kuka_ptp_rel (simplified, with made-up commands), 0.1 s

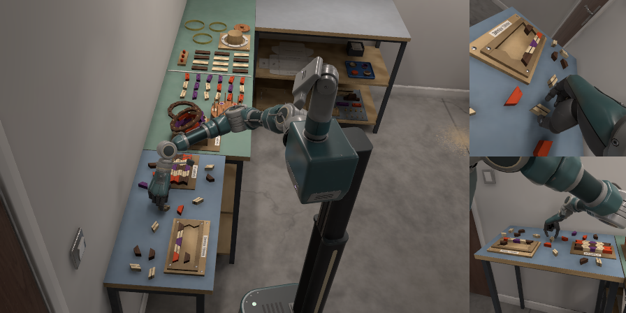R joints 32 53 -44 82 94 -58 -62, 522 -242 35, 2 3 -100, 38 93 3, 18, tips 15 23 124, 16 71 126, 6 43 74, -10 40 66, -21 39 60. Torso joints 826. Base. Camera 570 1023 1433, -18 -72 -67, -98 20 5

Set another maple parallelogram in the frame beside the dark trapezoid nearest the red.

PTP_REL {A1 -0.15, A2 -0.20, A3 -0.02, A4 -0.40, A5 0.02, A6 0.14, A7 -0.39}
GRIP(18.0)
SET_index({index_x -0.5, index_y -1.5, index_z 0.1})
